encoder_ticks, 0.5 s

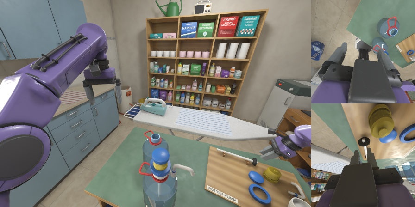R joints 119 70 36 42 -11 -91 110, 501 -660 104, 30 31 -90, -82 57 -8, 25. L joints 136 -6 22 23 50 -150 77, 574 132 449, 0 0 -100, 0 -100 0, 94. Torso joints 713. Base. Camera 141 -12 640, 89 -11 -44, -12 -99 0
3396,2847,2455,2531,1927,1012,3304,25,3600,1978,2293,2311,2622,341,2925,94,713,0,0,2048

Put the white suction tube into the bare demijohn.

3255,2823,2468,2487,2002,1085,3207,25,3602,1978,2292,2313,2621,344,2923,94,713,0,0,2048
